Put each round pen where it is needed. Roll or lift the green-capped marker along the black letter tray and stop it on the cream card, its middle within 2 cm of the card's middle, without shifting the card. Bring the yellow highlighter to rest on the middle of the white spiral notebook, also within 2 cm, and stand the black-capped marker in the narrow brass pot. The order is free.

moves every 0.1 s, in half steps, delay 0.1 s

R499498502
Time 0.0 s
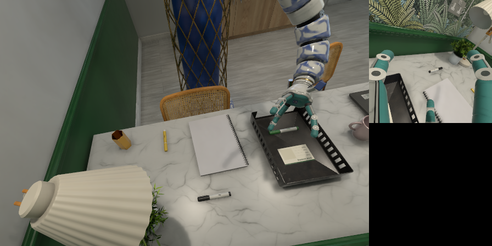C555 R565623325447527420419512557142t500418647i571541647m429541647e572552411

hold
Re488508496
Re478512496
Re474518495
Re474518498
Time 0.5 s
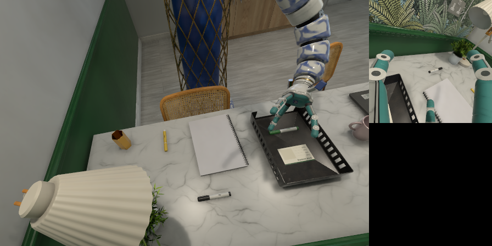C555 R565622325447527420419512557142t500418647i571541647m429541647e571552410

Re473522499
Re473524499
Re474522501
Re477522500
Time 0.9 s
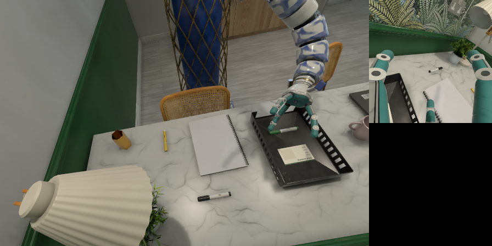C555 R565623325447527420419512558142t500418647i571541647m429541647e566555410

R500500503e478528503
Re476530505
Re477530507
Re478530509
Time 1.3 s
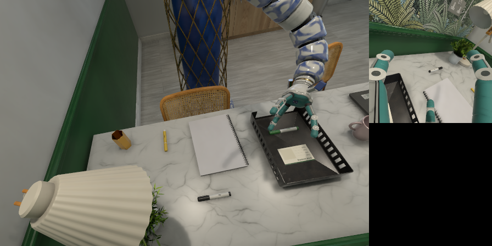C555 R565623325447527420419512558142t500418647i571541647m429541647e562560411

Re481530508
Re482532511
Re485532514
Re484530515
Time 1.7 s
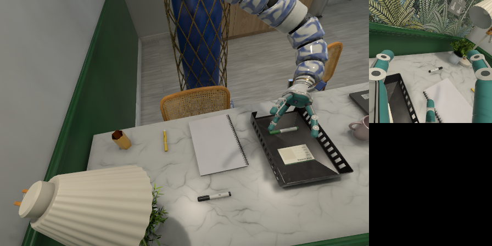C555 R565623325447527420419512558142t500418647i571541647m429541647e558564412

Re487534518
R500500503e490536520
Re492536521
Re494534521
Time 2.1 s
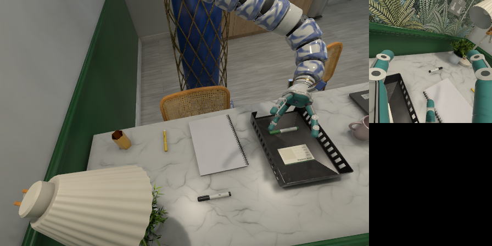C555 R565622325447527420419512558142t500418647i571541647m429541647e556570415

Re495534524
Re497532523
Re501534526
Re501534526
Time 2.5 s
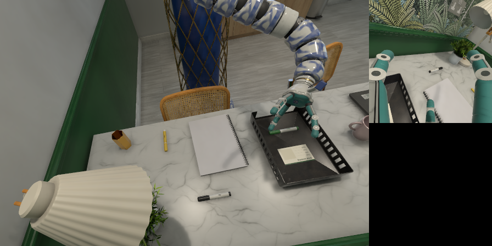C555 R565622325447527420419512558142t500418647i571541647m429541647e555576419

Re502532524
Re504526518
R500498503e506526519
Re504526518
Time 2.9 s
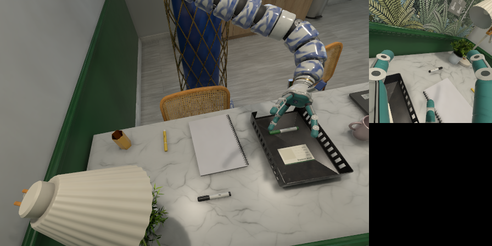C555 R565623325447527420419512558142t500418647i571541647m429541647e556581423

Re505524516
Rt500501500i499500500m501500500e504524515
R492498504495500494500t500512500i490494500m510494500
R477502507490502483500
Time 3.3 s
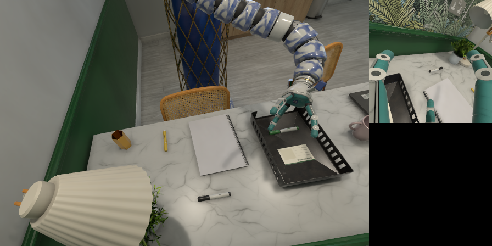C555 R565623325447527420419512557142t500419647i570541647m430541647e556585426

R459506511485506471500t500511500i491495500m509495500
R445508513479508459500t500507499i491495499m509495499
R435512516475510451500t500506500i491495500m509495500
R427512517470512440500t500505500i491495500m509495500
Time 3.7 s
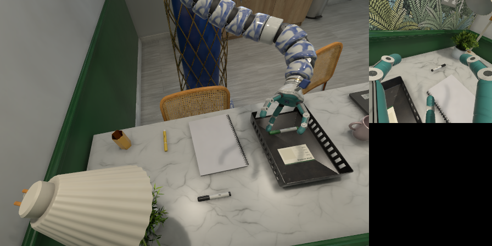C555 R558624327450530419425533558116t500433647i557533647m443533647e552593433

R418514518466516432500t500506500i490494500m510494500
R417516520464520425500t500507500i490494500m510494500
R418514518465522421500t500508500i490494500m510494500
R424516520466522419500t500508500i490494500m510494500
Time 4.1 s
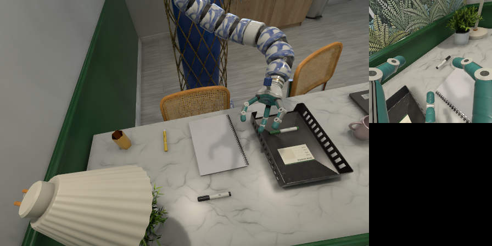C555 R544627330456534417453570554094t500441647i546526647m454526647e541602443

R427514517469522419500t500508500i490494500m510494500
R428516518469524419500t500508500i490494500m510494500
R430514517470526417500t500508500i489494500m511494500
R430516517473528417500t500511500i489494500m511494500
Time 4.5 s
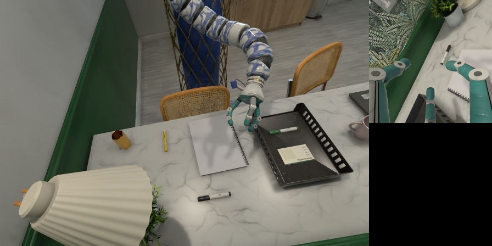C555 R531629333463539416501591541070t500450647i534520647m466520647e531607451

R434514515474528418500t500512500i495497500m505497500
R432514517477530418500t500512500i495497500m505497500
R437516517477530418500t500512500
R434512515480532417500t500502499i494497498m506497498
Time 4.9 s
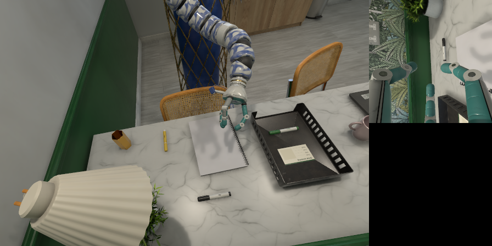C555 R520632335470544415553582523048t500464647i526515647m474515647e523609458

R435516516482532418500t500505498i491495497m509495497
R435514516483534417500t500502499i498499499m502499499e491480526
R436512515486534416500t500507499i497498499m503498499e496472522
R438516516487536418500t500508499i495497498m505497498e502466517
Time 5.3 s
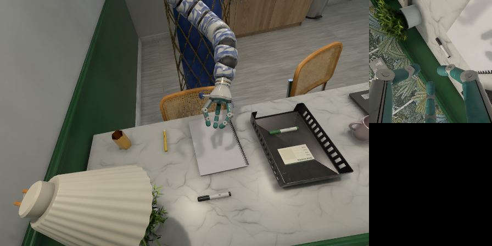C555 R509635338476548416589546501035t500470645i520512645m480512645e519607463

R438514513487536418500t500499501i502501501m498501501e503466510
R435514513490540417500t500498502i506503502m494503502
R434516515492540418500
R436516515494540418500
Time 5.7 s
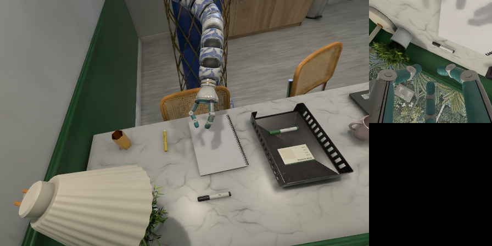C555 R497639341483553417597496478037t500471647i522513646m478513646e519601465

R439518514496542419500
R436518515498542420500e475496486
R435520516500544420500e476492482
R436520515502544421500e470500480
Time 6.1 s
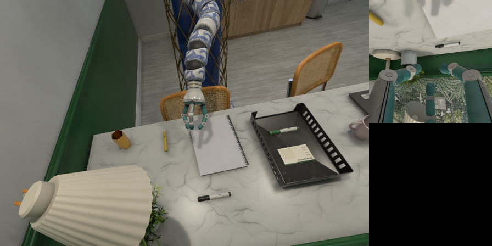C555 R486642343490557418575451457041t500471647i525514647m475514647e516599464

R438522513504546422500e475494473
R438522513505546424500e472498471
R434522515505548424500e470498470
R432526517508548423500e464504465
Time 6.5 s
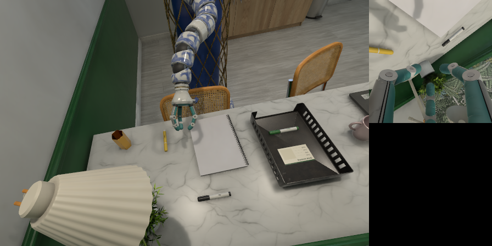C555 R475646346496561421530425441041t500471647i525514647m475514647e511599460

R431528515508548426500e459508464
R430534517510548427500e453516467
R428536516512550428500e445526471
R430544517513550430500e439534474
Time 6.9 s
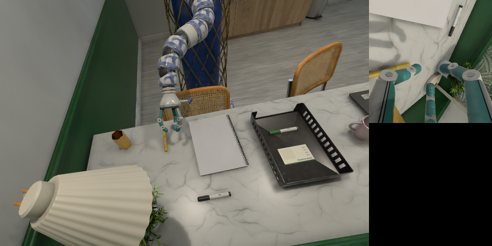C555 R463652348502565424476426437041t500471647i525514647m475514647e504600455

R431550515513550432500e434540478
R439560514515548436500e432546484
R450564513515544444500e437546490
R469564511511532458500e456538492
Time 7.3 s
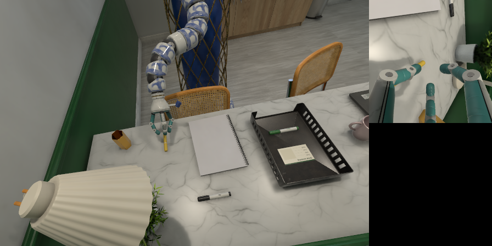C555 R451662351506569428432450447041t500471647i525514647m475514647e493607451

R483552510508522473500e476522492
R494530505
R500514503502504494500
hold
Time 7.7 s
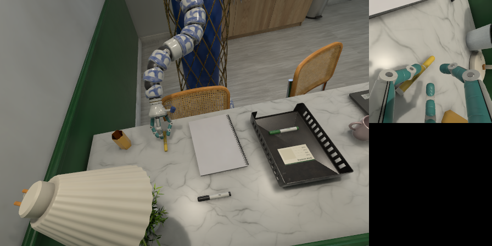C555 R448670352508570429418464455041t500471647i525514647m475514647e487612450

hold
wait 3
R503496502
hold
hold
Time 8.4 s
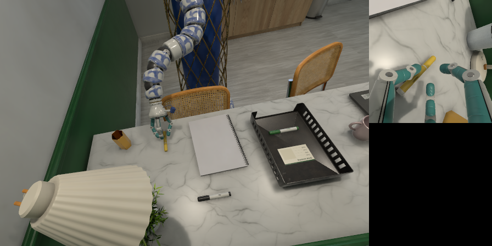C555 R448670352509570430418465454041t500471647i525514647m475514647e487612450

R503498502
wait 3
R503502500
R504506498
R504508495
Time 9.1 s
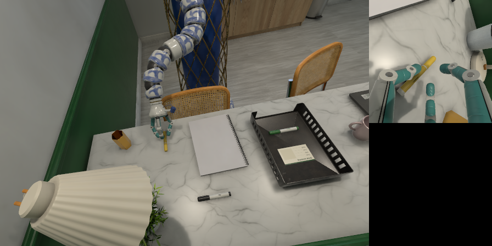C555 R448670352509570430418465454041t500471647i525514647m475514647e487612450

R504508495
R502508494
R502508494
R502508494
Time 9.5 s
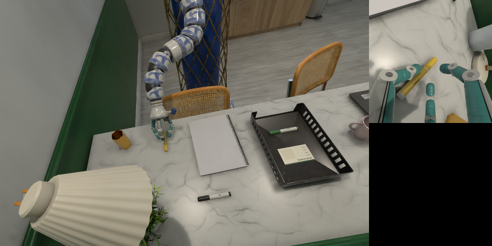C555 R449672351509571430418465454041t500471647i525514647m475514647e487613449

R502508494
R502510494
R501510496
R501510498
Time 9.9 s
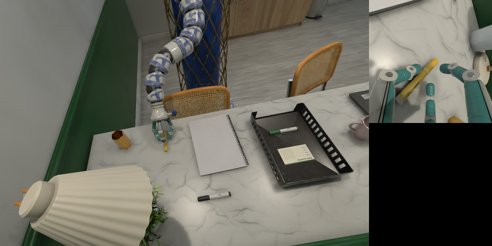C555 R449674349509571430418465454041t500471647i525514647m475514647e486614449

R503510500
R504512501
R504514501
R502514501
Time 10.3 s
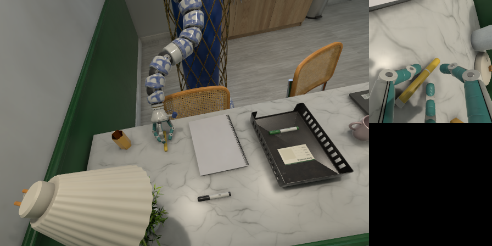C555 R449677349509570430418465455041t500471647i525514647m475514647e486615448

R502512501
R502510501
R502498501t500499500
Rt500498500
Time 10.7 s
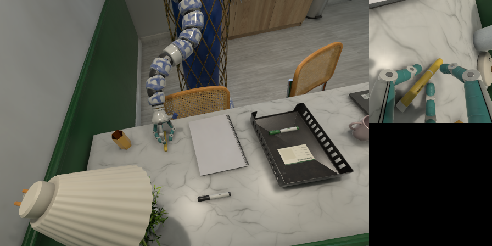C555 R449679349509570429418465455040t500473646i525514647m475515647e485616449

Rt500497500
hold
Rt500498501
Rt500498501
hold
R502496501
hold
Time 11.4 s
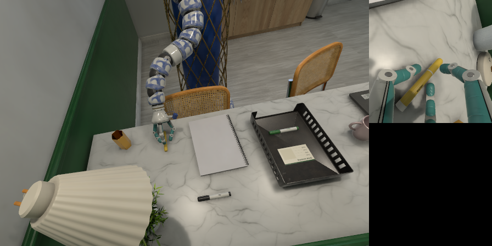C555 R449678349509570430418465454041t500471647i525514647m475514647e485616449

hold
Rt500501500
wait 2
R499504502t500509500i493496500m507496500
R498508503502500501500t500512500i490494500m510494500
R498508503t500505500i497498500m503498500
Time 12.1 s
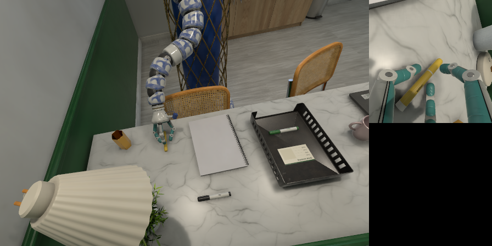C555 R449678349509570430418465454039t500473647i524514647m476514647e485616449

R499506504t500505498i493496497m507496497
Rt500507497i489494495m510494495
R501504506t500509497i487493495m512493495
hold
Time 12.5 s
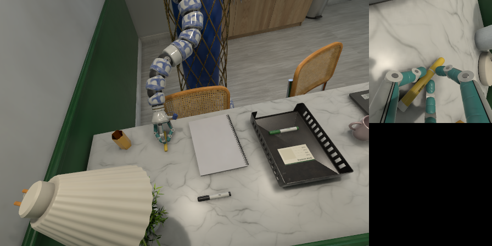C555 R449680349509571430418465454018t500483645i515508645m485509645e485617449

R500502503t500503499i499500500m503496499
Ri499499500m504495498
Rt500504498i498499499m505494497
Rt500505498i497498498m507493496
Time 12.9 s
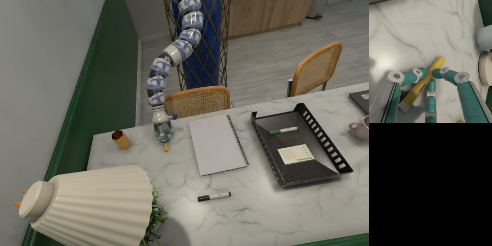C555 R449680350509571430418465454012t500485645i510506643m487509645e485617449

R500500503m506492496
R500494503
R502482501
R502468501t500504498i499500500m504493497
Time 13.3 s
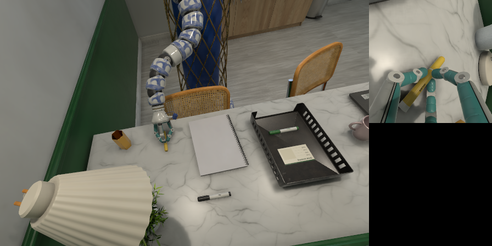C555 R449680350509571430418465454012t500485645i509505643m487509645e485617449

R502460501t500503498i503502502m502494498
R504458501
R503466500i502501501m501496498
R500478500t500502499i502501501m500497499
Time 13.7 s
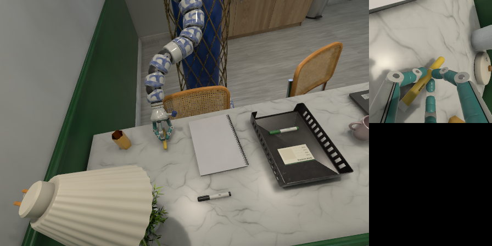C555 R449674350509571430418465454013t500484645i510506643m486508645e486614449

hold
hold
Rm502497499
hold
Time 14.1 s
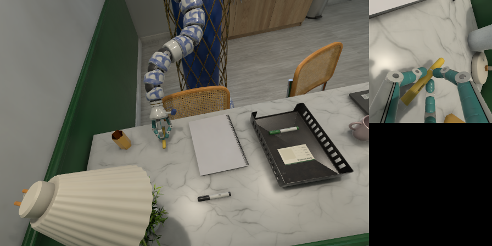C555 R449672350509571430418465454015t500484645i511507644m485508645e487613448

R514498501
R536498499499498502500
R566496495499496502500
R597492491500492500500
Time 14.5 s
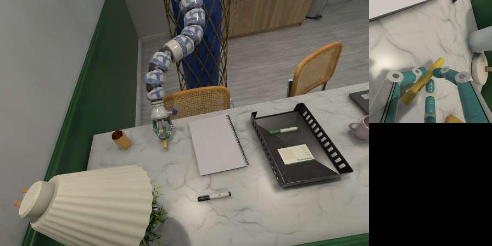C555 R451672349509571430419465454015t500484645i512507644m485508645e488612449

R621490489500490500500
R634490489500486500500
R640490491498486499500e568468509
R641490489498484499500
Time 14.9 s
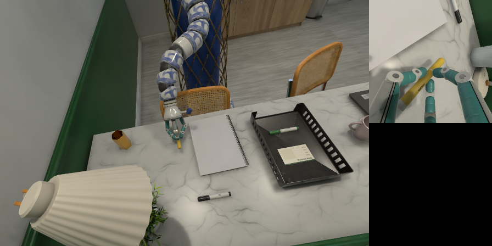C555 R470670347512571431421465449015t500484645i512507644m485508645e498609450

R642490487498486499500
R644494489500484500500
R636502490500486500500m504497499
R616508493498488499500t500503499i499499499m505497498
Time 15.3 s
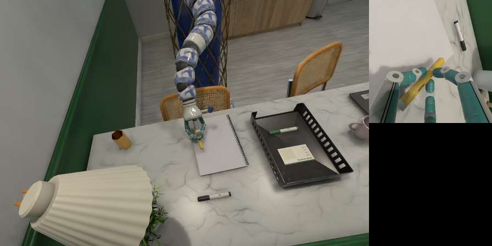C555 R495669345519571432426465442015t500484645i512507644m485508645e510603451

R585516494t500504499i497498499m506496498
R552526497t500505498i496498498m506495496
R521528498500498500500t500506497i496498498m506494496
R504526501t500507497i496498498m507494496
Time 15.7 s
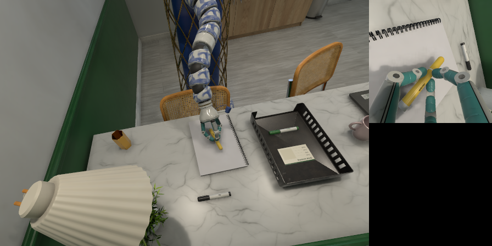C555 R512672343522571433429465439013t500484646i510505643m487508645e515602451

R502520501t500503499i499499500m503497499
Rt500499500i502501501m499500500
R502502501t500497500i504502501m497501500
R502496501t500496500i505503501m496501500
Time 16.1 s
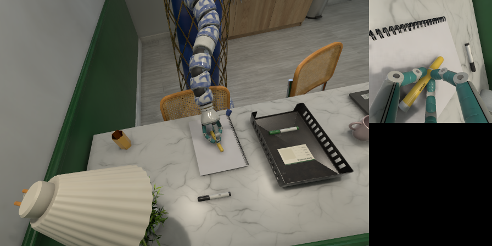C555 R513676343523571433429465438011t500484646i508504642m487509645e514605451

R502494501t500499500i502501500m499500500
R501492498t500495500i507504501m495502500
Rt500495501i508504503m495503501
Ri508505503
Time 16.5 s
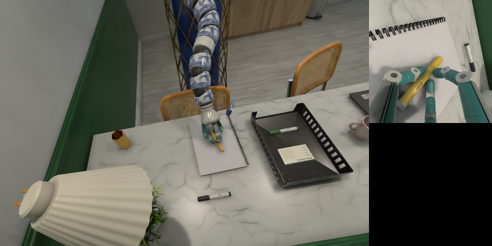C555 R513675343523571433429465438019t500480646i512507643m484510645e514604451

Ri506503502m497502501
Rt500499500i503502501
Rt500499500
Ri501501500
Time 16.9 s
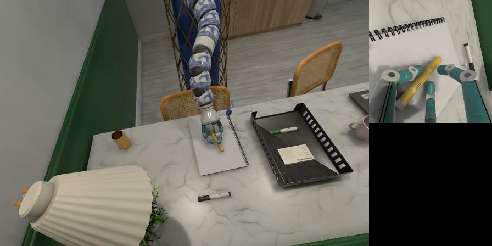C555 R513675342523571434429465438032t500476646i520512646m479512646e514604450

R502486501t500497500i503502500m497501500
R502462501499498502500
R506430502500492500500t500496500i504502500m496502500
R510400503500484500500
R519378502502476501500t500497500i503502500m498502500
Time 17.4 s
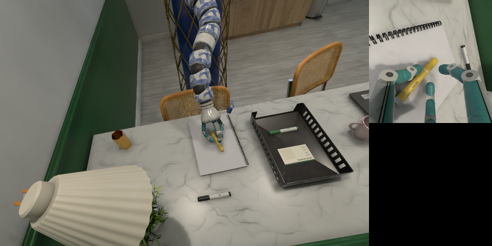C555 R513670343524571434431465437038t500472646i523513646m476513646e515601450

R538372503502468501500
R554376505503464502500t500499500m499501500
R570386508502462501500e506464479
R587398508502460501500e497492478
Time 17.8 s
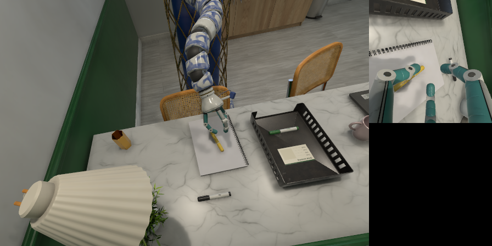C555 R518648343534572439442465426044t500470646i526515646m474515646e517590448

R600412510502458501500e498500473
R614422511503456502500e508490466
R622436515503456502500e521476458
R628446514502456501500
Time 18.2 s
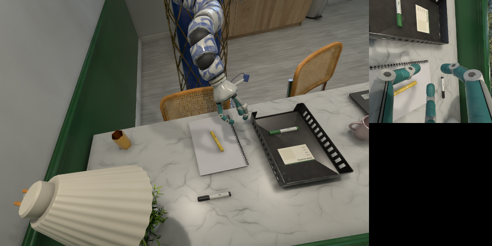C555 R535632345547573451463466414045t500470647i526515646m474515646e518588444

R632458515502456501500
R634468516502456501500
R636472515502458501500
R635476517502462501500
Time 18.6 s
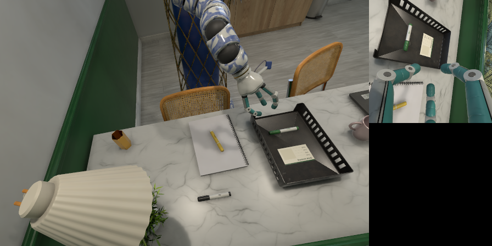C555 R558624347557575465487466407045t500470647i526515646m474515646e523583437

R635480517502464501500
R620480513500470500500
R600484513500476500500
R570486510500486500500
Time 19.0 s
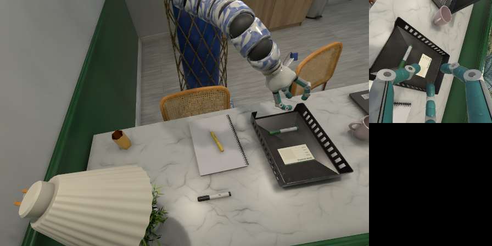C555 R582621350562576479508467406045t500470647i526515646m474515646e529579429

R540490507500492500500
hold
hold
hold
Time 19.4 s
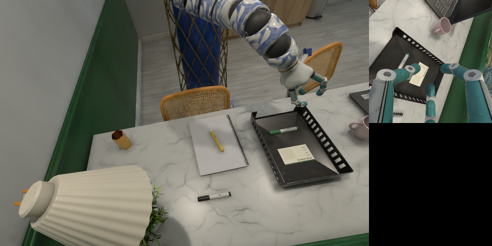C555 R591619351563576483514467407045t500470647i526515646m474515646e531576426

hold
hold
hold
R499500502
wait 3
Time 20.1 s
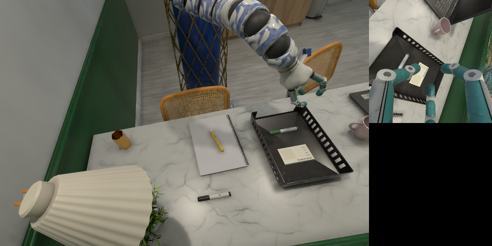C555 R591619351563576483514467407045t500470647i526515646m474515646e531577426

R500500503
R500508503e497514498
R500520503e497526498
R500532503e498538499
R500544503e498546499
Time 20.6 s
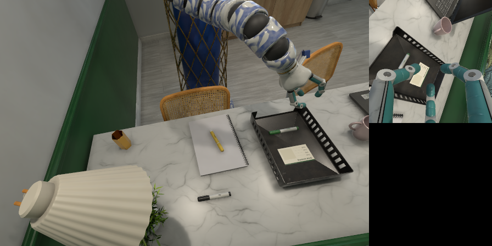C555 R591622351563576483514467407045t500470647i526515646m474515646e531579426

R500556503e497552500
R500552503e498550499
R500550503e498550499
R502544501e500546500
